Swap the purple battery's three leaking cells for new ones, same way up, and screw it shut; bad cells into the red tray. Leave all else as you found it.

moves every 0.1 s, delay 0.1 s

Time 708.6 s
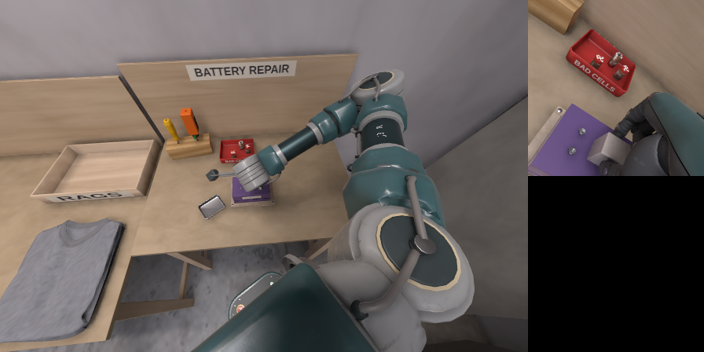C557 R487638333500600499492501600012t515527624i516564625m507545563r490542556l478541551e561558335 E465556

R502500497
R503499499
R502499500
R501499501
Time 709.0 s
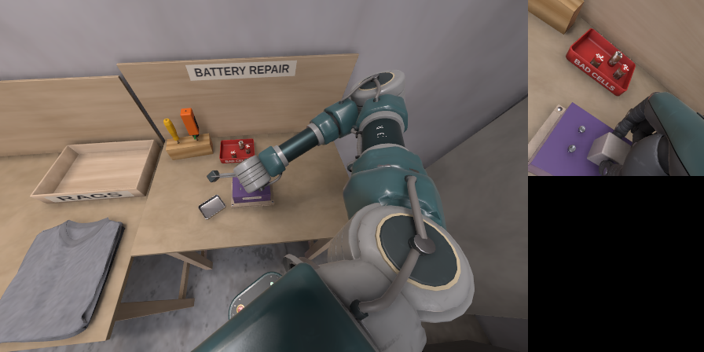C557 R488638333500600500492501600012t515527624i516564625m507545563r490542556l478541551e562558334 E465556

R499499501
R498499501
R497499500
R497499498
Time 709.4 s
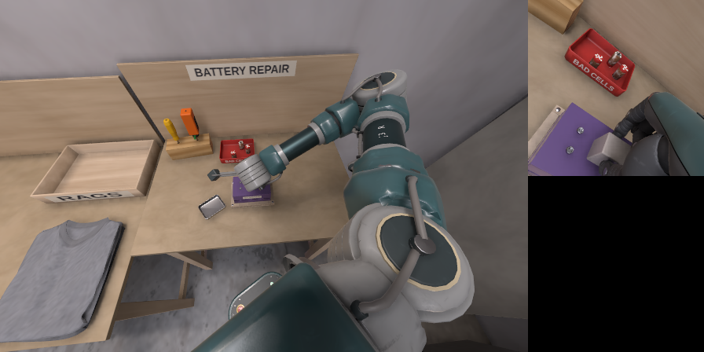C557 R488638334500600499492501600012t515527624i516564625m507545563r490542556l478541551e562558334 E465556

R498499497
R500500497
R501501497
R501502498
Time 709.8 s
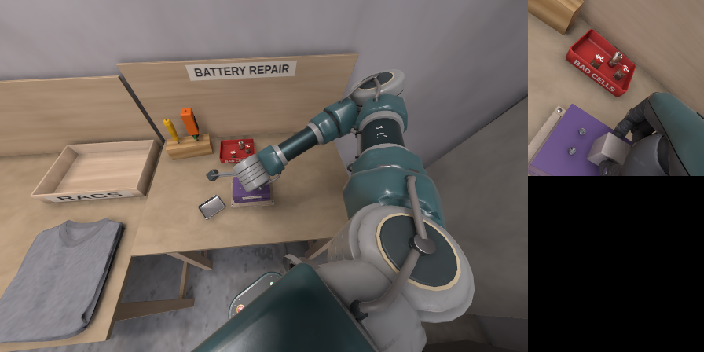C557 R488638333500600499492501600012t515527624i516564625m507545563r490542556l478541551e562558334 E465556

hold
hold
Rt503513497i501487496r499501499l500501499
hold
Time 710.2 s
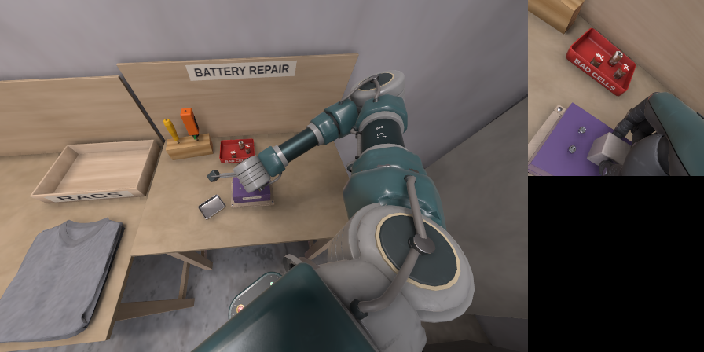C557 R488638333500600499492501600012t515527624i516564625m507545563r490542556l478541551e562558334 E465556

hold
Rt501507499i501493499
Rt499500500i501500500r501500500l500499501
R500499499t500499500i501501500
R500497499t500499500i500502500
R500490498t500498500i500502500
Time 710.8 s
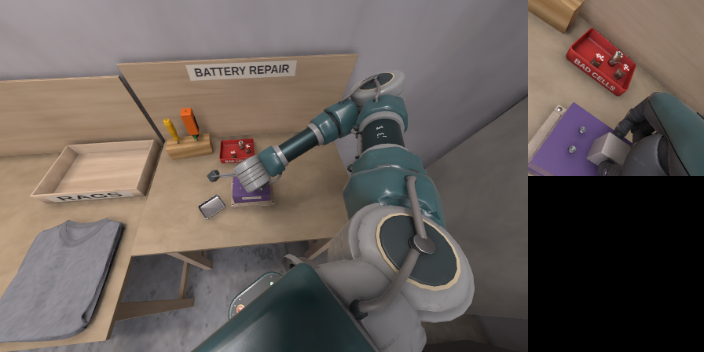C557 R488638333500600499492501600015t515526625i516565626m507545563r490543556l478541551e562558334 E465556

R499482498t500498500i500502500e503489499
R499475498t500492500i500508500m500499504r499499502l501500501
R500473498t500488500i500513500m500499506r500498506l502497503
R500481498t500484500i500517500m500500506r500499505l501498505
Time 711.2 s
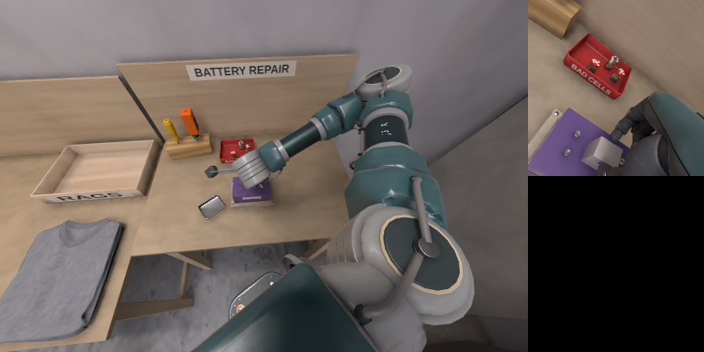C557 R488630333500600500492500600022t515520625i516571626m507544565r490542557l478541552e564553334 E465556

Rt500485500i500516500m500500506r500499503
Rm500500505r500498503
Rm500499504r500498503l500500502
Rr500501502
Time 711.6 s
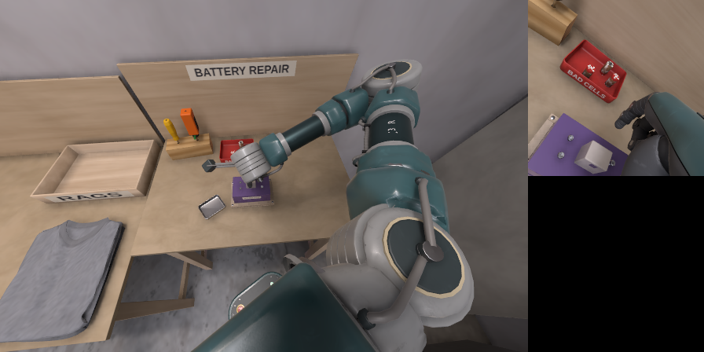C557 R488627333500600499492501600046t515505625i516589626m507544572r490540562l478539556e564552334 E465556

Rt500498500i500503500m499500505r500501502l500500502
Rt500494500i502508500m499503521r499500514l501499507
Rt500489499i504511499m498524542r498508539l501501527
Rt500487498i505510499m498555544r495543555l497524547
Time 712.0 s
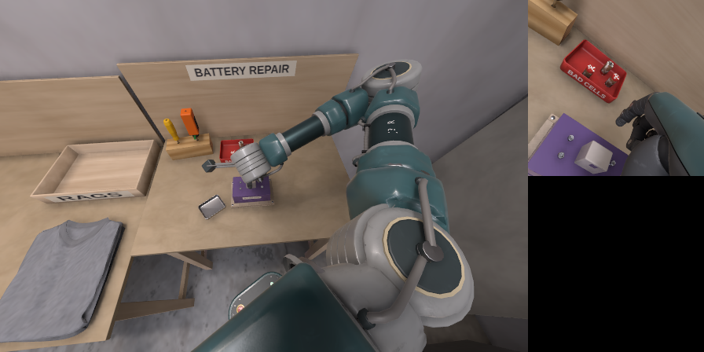C557 R488627333500600499492501600055t515499625i517596626m506544588r490539573l479538563e564552334 E465556

Ri504508498m499552528r497565541l493554540
Ri502505499m500538508r499551517l492558518
Rm500517500r502524500l495541497
Rt500499500r501511498l500518493
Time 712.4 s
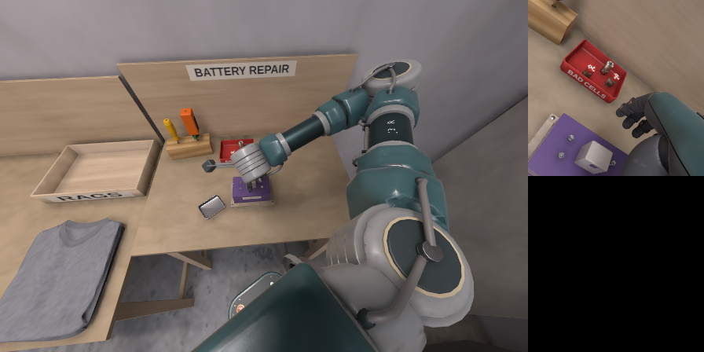C557 R488627333500600499492501600096t515488623i521606624m504601626r487599623l472592608e564553334 E465556

Rr500507499l501508496
hold
hold
R495500504500501501500t500507502i500498501m500497500r500498500l500498501
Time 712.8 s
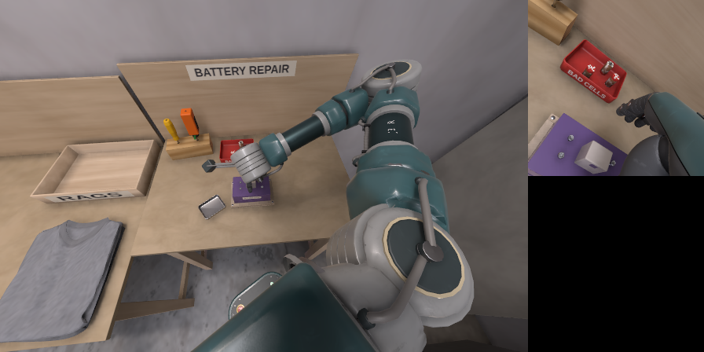C557 R488627333500600499492501600096t515488623i521606624m504606625r487607622l472603603e564553334 E465556

R490500510500502504500t500513501i500492501m500492500r500492500l500492504
R480501520500504507500t500514501i500488501m500488500r500488500l500492504
R472502529500506511500t500505500i500488500m500488500r500488500l500494503
R463504538500508514500t500504500i500495500m500495500r500495500l500495502
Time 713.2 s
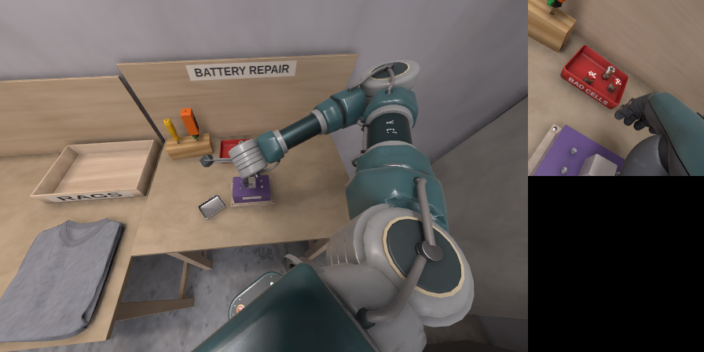C557 R482628339493600499496500600080t515501624i521595625m504596625r487597622l472596606e561553335 E465556

R459505543501509516500t500502500i500499500m500500501r500496500l500498501e481505506
R456506546502509516500t500507500i500498500m500500501l500498501
R456507546502509516500t500501500i500498500m500497500
R456507546503509517500t500503500i500498500m500498499
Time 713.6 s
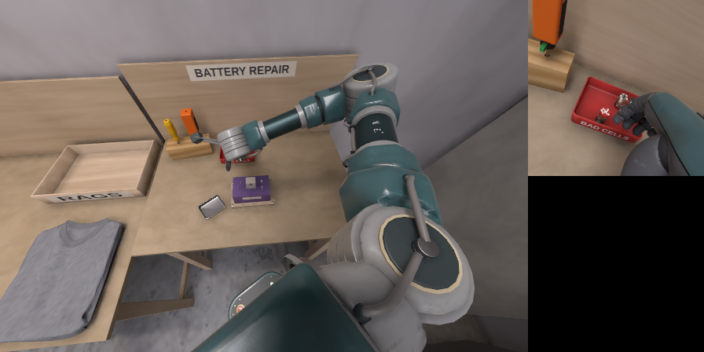C557 R466630355475597501507500600074t515504624i521592625m504594626r487591622l472593608e555556337 E465556

R456507546503509517500t500498500m500498499
R456507545504510517500m500499500
R457506544504510516500
R461505540505509515500e464517500
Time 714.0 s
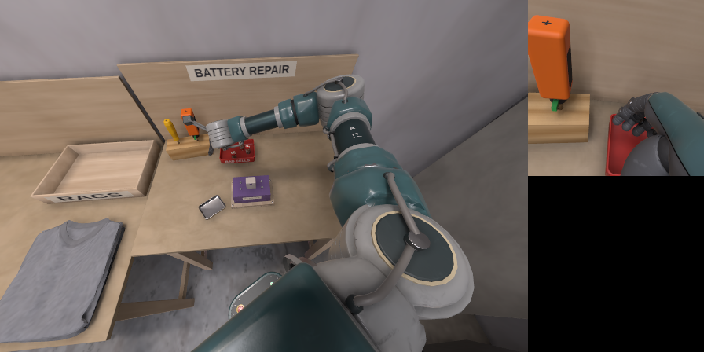C557 R445634377452587510521500598071t515504624i521590625m504591625r487591622l472592608e538565338 E465556

R466503534505507513500
R476501523504505509500
R485501514502504506500
R493500506
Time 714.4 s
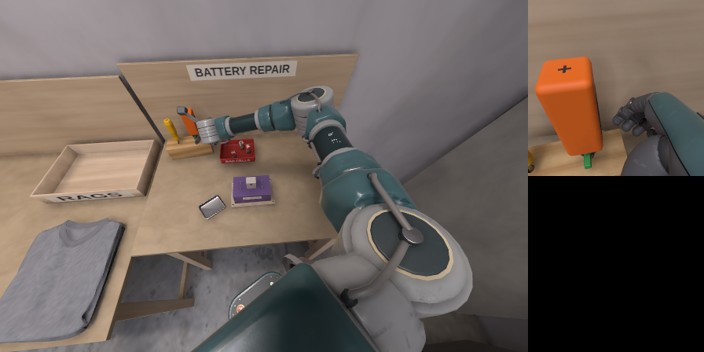C557 R433635390440578519530500595072t515504624i521590625m504590625r487591622l472592608e529569338 E465556

hold
hold
hold
R499500501
R498500504
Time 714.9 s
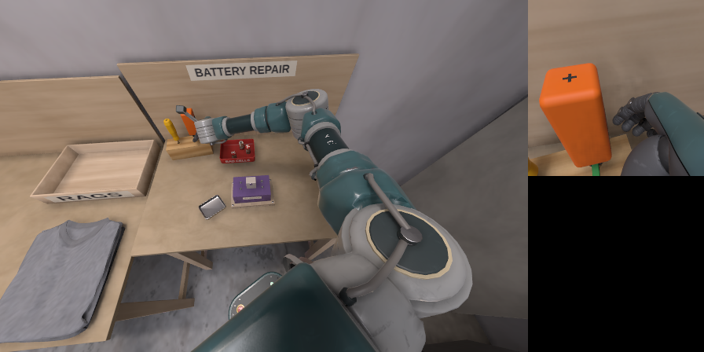C557 R431635392439577520531500595072t515504624i521590625m504590625r487591622l472592608e527570338 E465556

R497501507
R498502509
R498503507
R499502506
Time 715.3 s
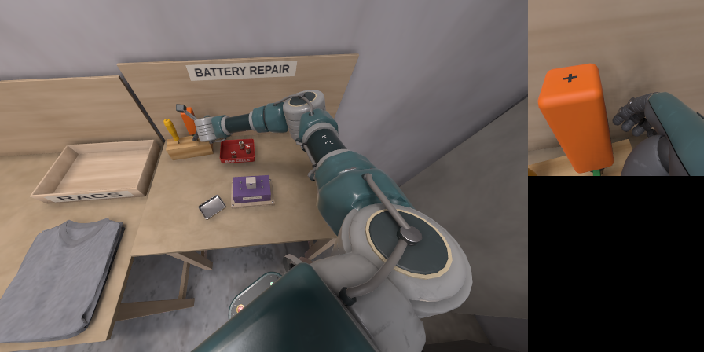C557 R430636395439577520531500595074t515501624i521590625m504590625r487591622l472592608e526570337 E465556

R499502503t501504500
R500500499t500502500
R501497493
R502495490
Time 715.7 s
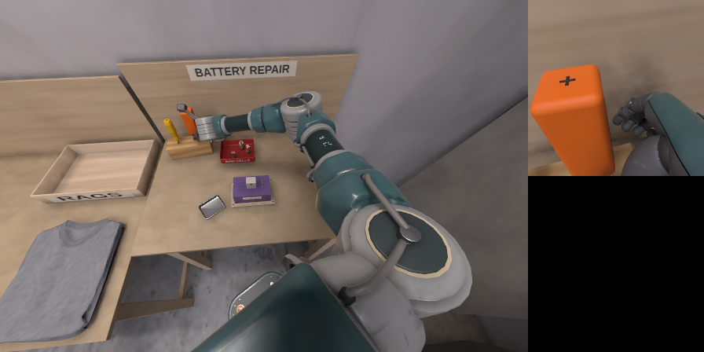C557 R430637396439577520531500595073t515503624i521590625m504590625r487591622l472592608e525571337 E465556

R499488491499497497500
R496479495498494492500
R492463498496489485500
R489453498495484479500
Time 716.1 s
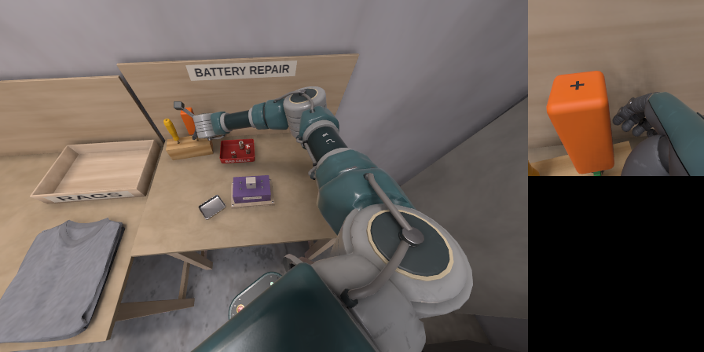C557 R430631394444582515526500597072t515504624i521590625m504590625r487591622l472592608e524563338 E465556

R486454498495481475500
R486466496496479473500
R485484496498480473500
R487500496500481474500
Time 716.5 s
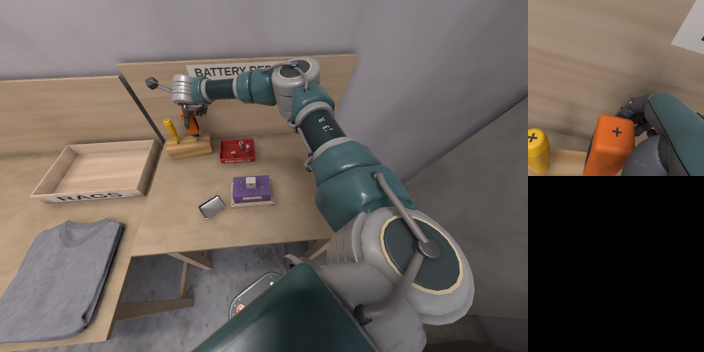C557 R426616393475597499499501600072t515504624i521590625m504590625r487591622l472592608e512551337 E465556

R490510496501486480500
R494512497502491487500
R499508498501496494500
hold
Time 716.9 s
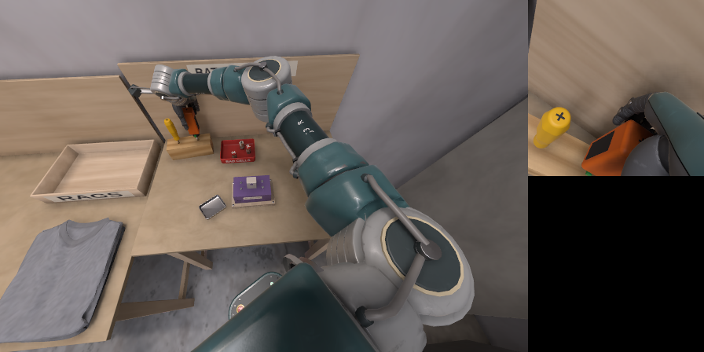C557 R423619393499600497483502599072t515504624i521590625m504590625r487591622l472592608e503552334 E465556

hold
hold
R500501500501501501500t500503500i500497500m500497500r500497500l500497501
R501504501501503501500t500506500i500495500m500495500r500495500l500495501
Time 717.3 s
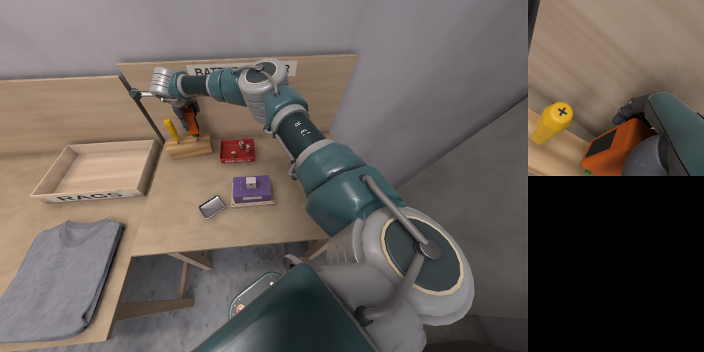C557 R423620393500600497482503598071t515504624i521590625m504590625r487591622l472592608e502553333 E465556

Ri500495500m500495500r500495500
Rt500505500i500495500m500495500r500495500l500495500
Rt500505500i500495500m500495500r500495500l500495500
Rt500505500i500495500m500495500r500495500l500495500
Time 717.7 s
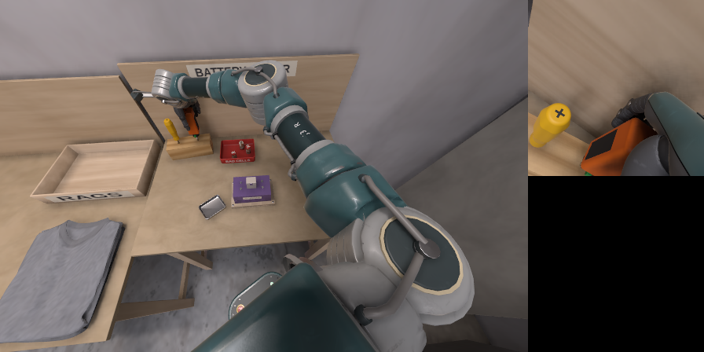C557 R424621394500600498485502599060t515509624i521584625m504585625r488585622l472586609e502553333 E465556

Rt500504500i500495500m500495500r500495500l500495500
Rt500504500i500495500m500495500r500495500l500495500
Rt500504500i500495500m500495500r500495500l500495500
Rt500504500i500495500m500495500r500495500l500495500
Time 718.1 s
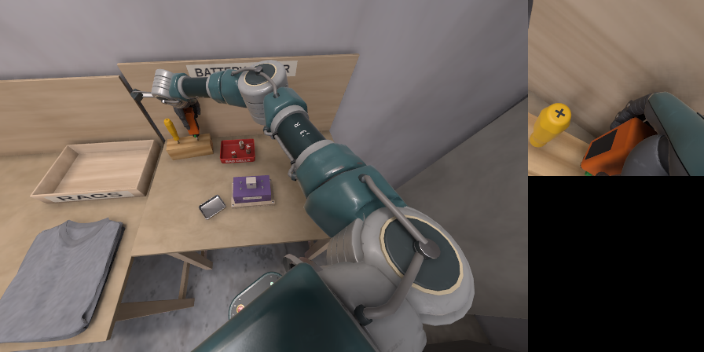C557 R424621394500600498485502599047t515515624i521577625m504577625r488578622l472578609e502553333 E465556

Rt500504500i500495500m500495500r500495500l500495500
Rt500504500i500495500m500495500r500495500l500495500
Rt500499500i500495500m500498500r500495500l500495500
R500499498t501515498i500493499m500496499r500495500
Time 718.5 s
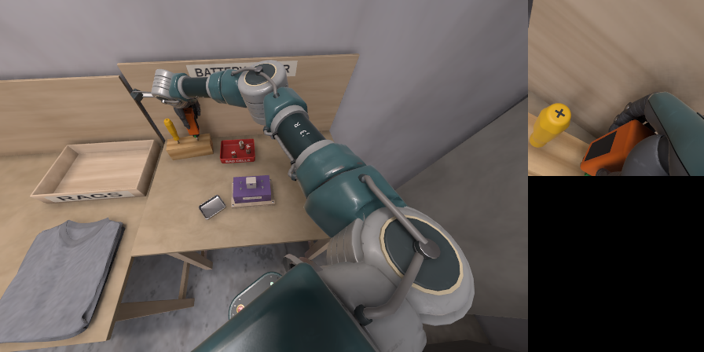C557 R424621394500600498485502599040t515518624i521573625m504573626r488573622l472573609e502553333 E465556

R500496498t503532491i500486496m500493497r500496499
R500491497t504545483i499480493m500490496r500494499
R499485497501500500500t503542483i499479493m500489496r501494498
R499480496t503542483i499475492m500486496r501493498l500498500
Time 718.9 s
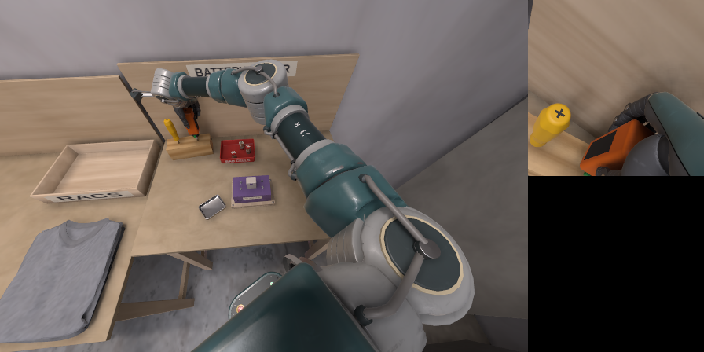C557 R424619393500600498485502599036t516521624i521572625m504572625r487571622l472570609e502552333 E465556

R500477495502500500500m501486496
R500477496
R500477497t502542483r501494499
R501476497
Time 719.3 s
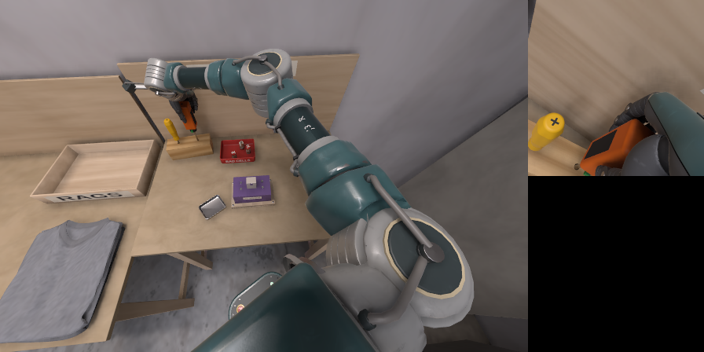C557 R423612393500600500485500599035t517521624i520572625m504572625r487570622l472568609e504548334 E465556

R504468495500502499500
R509463491500505499500
R520471482500511500500
R533484474500517500500t501542483r500493498
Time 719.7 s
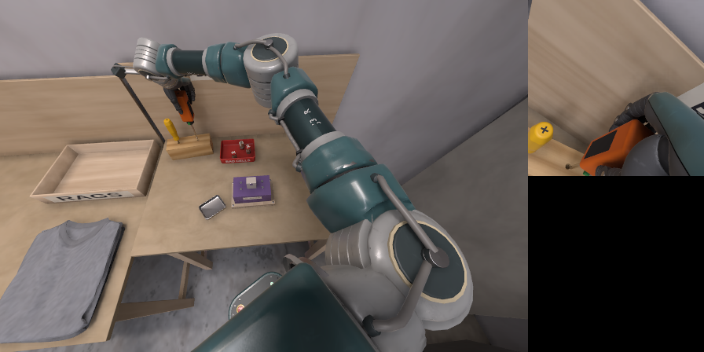C557 R425600391500600500488500599035t517521624i520572625m504572625r488571622l472568609e506542334 E465556

R546495466500524500500
R553498461500528499500
R556500458500530499500
R556500458499531499500
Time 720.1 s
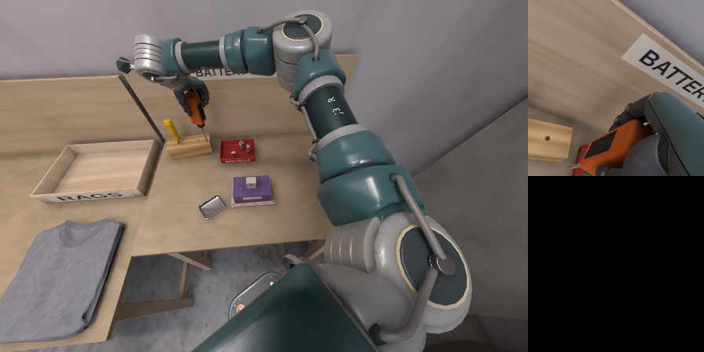C557 R445596377500600501524499597035t517521624i520572625m504572625r487570622l472568609e522535337 E465556

R557501458499531499500e529494501
R556500458499531499500t500542483r501493498e527483497
R557499458499531499500e525476494
R556499458499531499500e526474492
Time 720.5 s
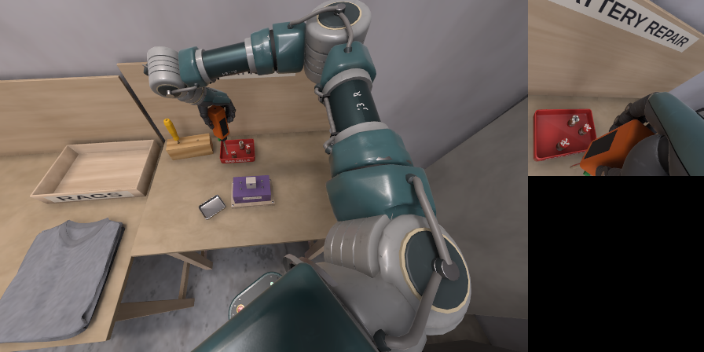C557 R465596363499600501559500581036t516521624i520572625m504572625r487570622l472568609e532531336 E465556

R556500458499530499500e529484493
R553500460499529499500e532496495
R544502467499524499500e529504497
R532505475499518499500e522505498
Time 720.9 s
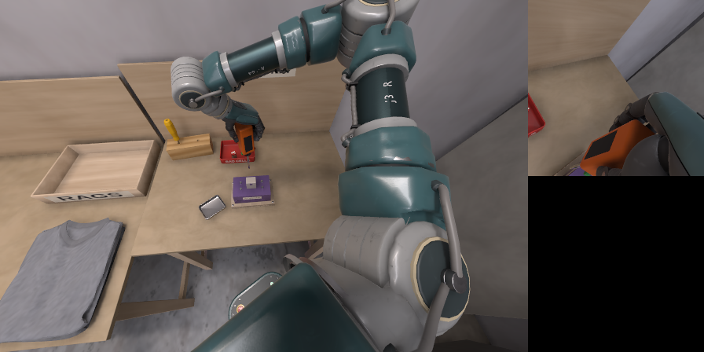C557 R490597345499600501589500546036t516521624i520572625m504572625r487570622l472568609e547525334 E465556

R518509485499511499500
R508510492499506499500
R502507496t500542483
hold
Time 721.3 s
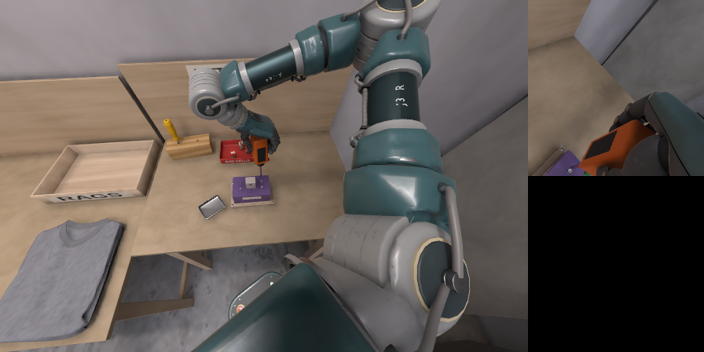C557 R497600340500600501594500533036t516521624i520572625m504572625r487570622l472568609e549527334 E465556

hold
hold
R500500497
R499501496
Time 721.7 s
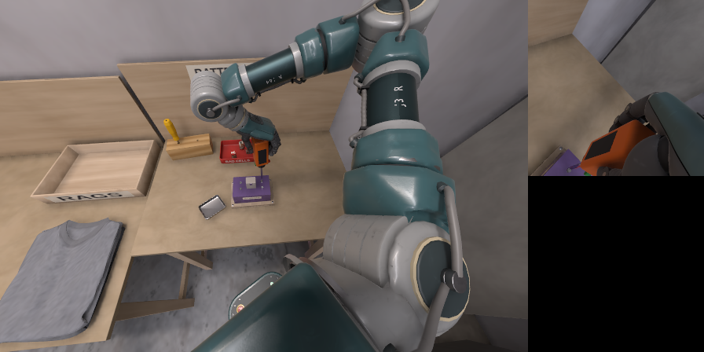C557 R497601340500600500594500533036t515521624i520572625m504572625r487571622l472568609e550527334 E465556

R499501496
R499501497
R499502498
R499504499
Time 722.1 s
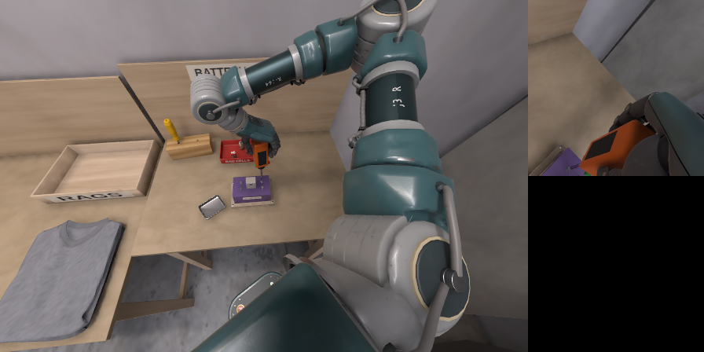C557 R497602339500600500594500533036t515521624i520572625m504572625r487571622l472568609e549528334 E465556

R500506499
R500507498
R500507498
hold
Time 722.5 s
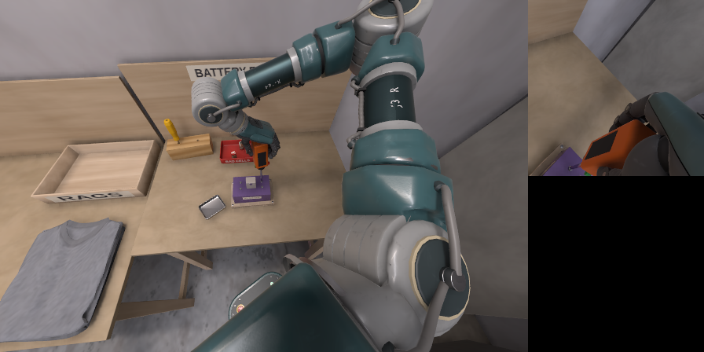C557 R497603340500600501594500533035t515521624i520572625m504572625r487571622l472568609e549529335 E465556

hold
hold
hold
hold
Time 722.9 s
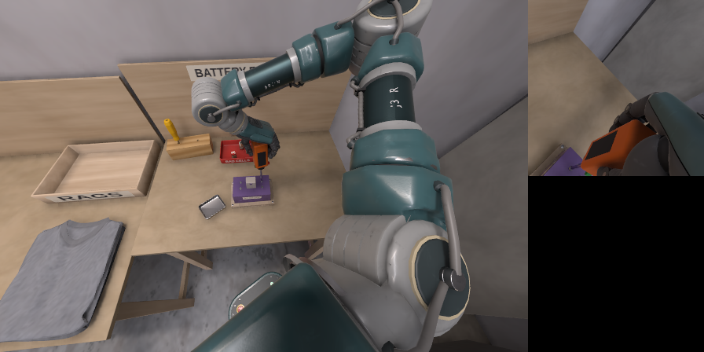C557 R497603340500600501594500533035t515521624i520572625m504572625r487571622l472568609e548529335 E465556

hold
hold
hold
R501506498
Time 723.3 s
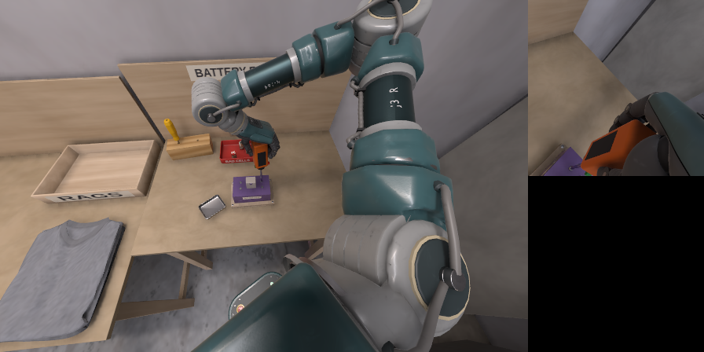C557 R497603340500600500594500533035t515521624i520572625m504572625r487571622l472568609e548529335 E465556

hold
R500506497500501500500
hold
R500505498
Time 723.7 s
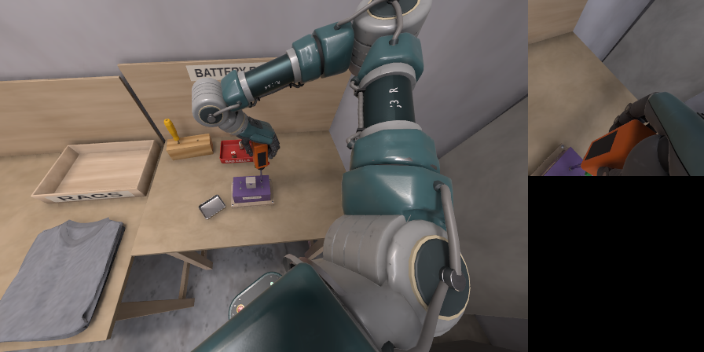C557 R497604340500600501595500532035t515521624i520572625m504572625r487571622l472568609e548529335 E465556

hold
R501506498
hold
hold
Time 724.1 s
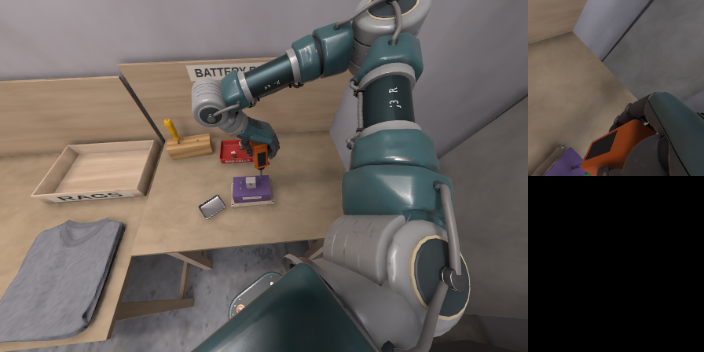C557 R497604340500600501595500532035t515521624i520572625m504572625r487571622l472568609e548529335 E465556

hold
hold
hold
R500506498
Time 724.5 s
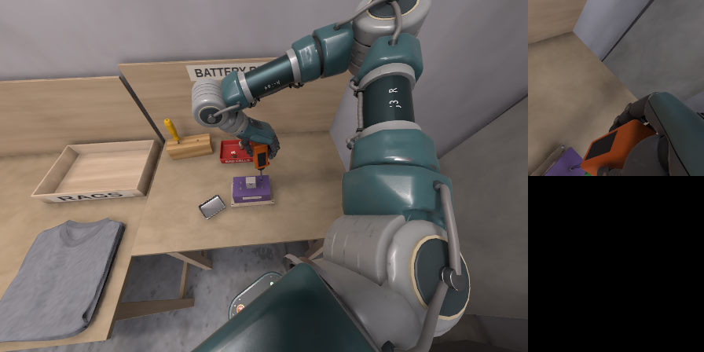C557 R497604340500600501595500532035t515521624i520572625m504572625r487571622l472568609e548529335 E465556

R500506498500501500500
hold
hold
hold
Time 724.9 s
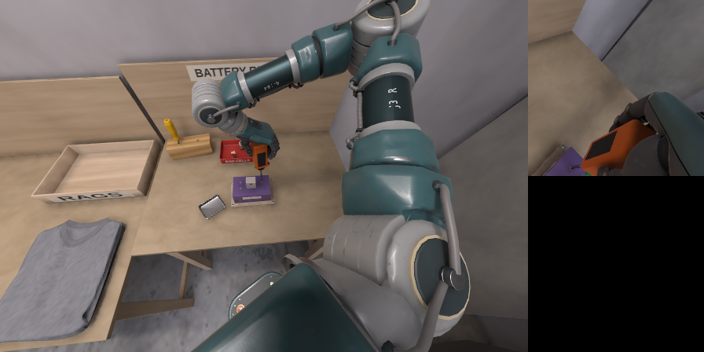C557 R497604340500600501595500532035t515521624i520572625m504572625r487571622l472568609e548529335 E465556

R501506498
hold
R501506497499501500500t507543483i500480494r502492498
Rt517544484i500485496m499486496
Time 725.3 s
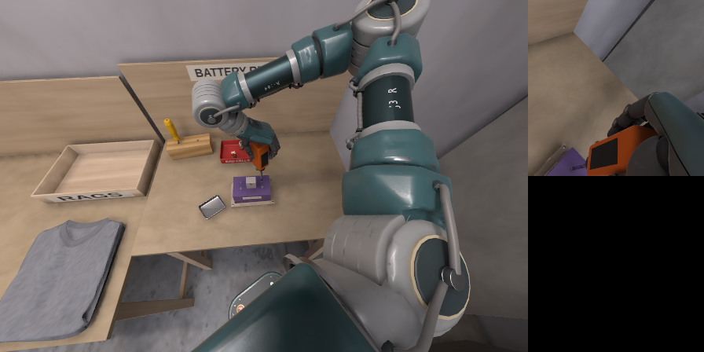C557 R497605340500600501595499533033t496521622i522564624m506573625r487574622l472568609e548529335 E465556

Rt524544485i499488497r502490497
Rt526544484m497484495
R501506496t527544484i498488496
Rt528545483r501491498
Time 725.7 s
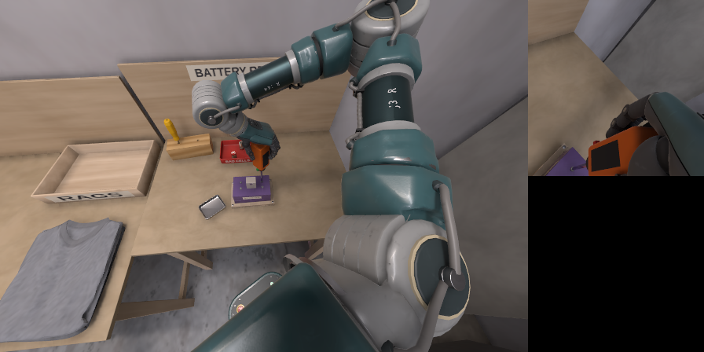C557 R497605340500600501594499533033t498521622i523565624m506573625r487574622l472568609e548529335 E465556

R500499499500500500500t529545482
Rt530546482i498487496
R500499499
hold
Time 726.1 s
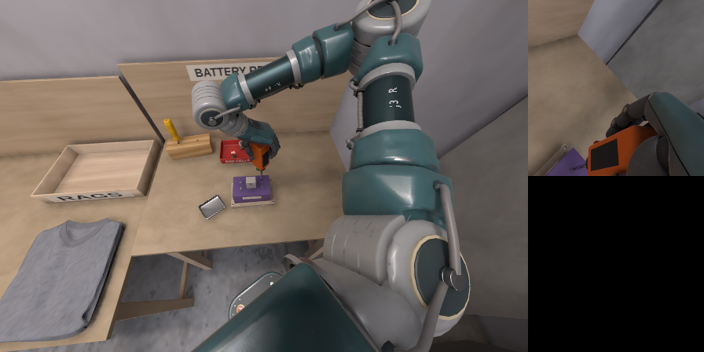C557 R497604340500600502593499536034t501520623i523565625m506573625r487574622l472568609e548529335 E465556

hold
R500499498500495500500t528546481i497485495
R499499498500487500500
R499499497499483500500
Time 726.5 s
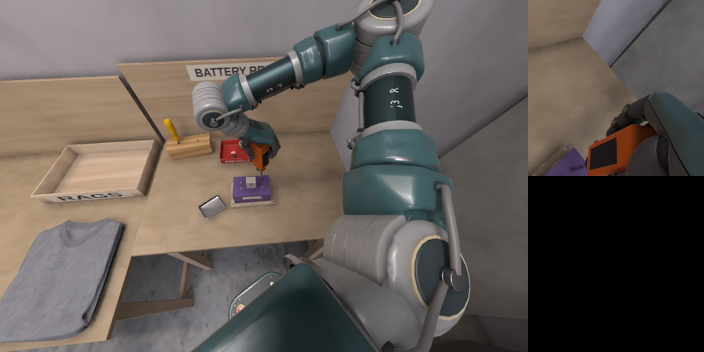C557 R497604340500600502589499546035t505520623i522567625m505573625r486573622l472568609e550529334 E465556

R499499498499483499500
R499499498500482499500t522545480i498480493m498484495r502492498
R499499498500482500500
R499499498500482500500t517544481i498477493m499485496e512498496
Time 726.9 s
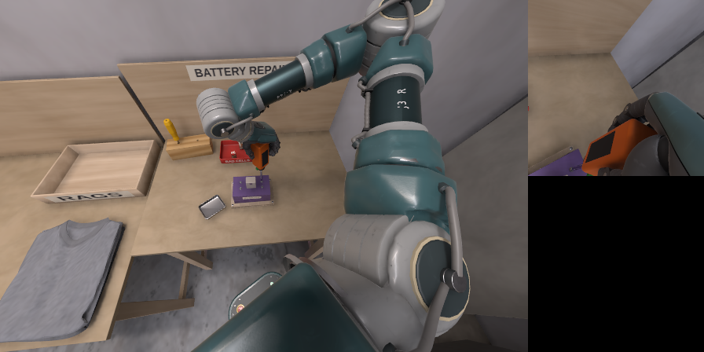C557 R496604339499600501572500569036t517521624i521571625m503573625r486570621l472568609e554529334 E465556

R499499498500482500500
R499499497500486500500
R499498498500492500500t507542482i500474491m501488496r501496499
R499497498500495500500
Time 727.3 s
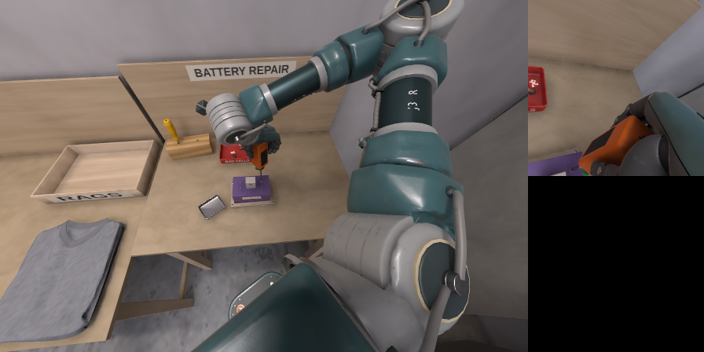C557 R496604339499600501555500583034t525523624i520573626m502571625r487566621l472568609e558529332 E465556

R499496498500496500500t502540483i500473491
R499495498500498500500
R499494498500499500500t499540483i500472491
hold
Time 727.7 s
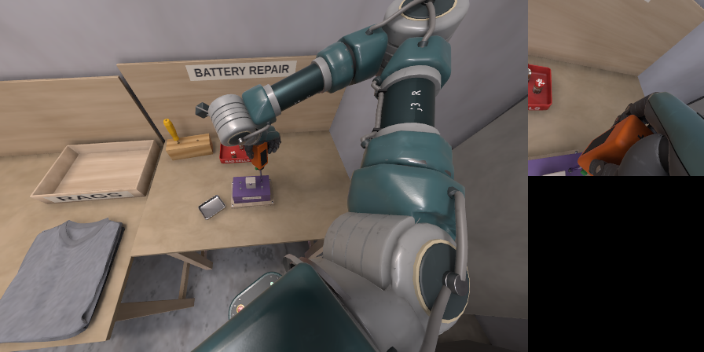C557 R496604338500600501551499586034t526523624i519573626m502570625r487565621l472568609e559528331 E465556

Rt497540483r501497500
hold
Rt495539483
Rt494540483m502488496r501496499
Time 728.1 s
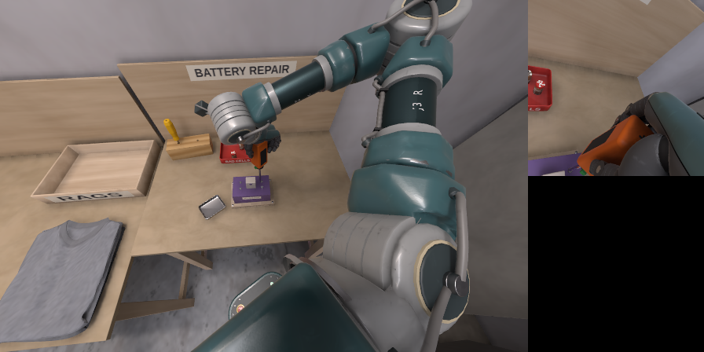C557 R496603338499600501551499586034t525523624i519573626m502570625r487565621l472568609e559528332 E465556

hold
Rt494540483i501472491
R500499498
Rt493540483r502494498
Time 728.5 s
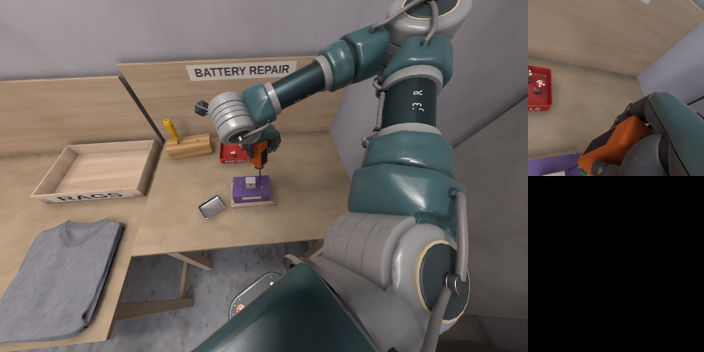C557 R496603338499600501551500586035t522523624i520573626m503571626r487566622l472568609e559528331 E465556

R500499498
hold
Rt495541483i500474492r502493498
R500498498
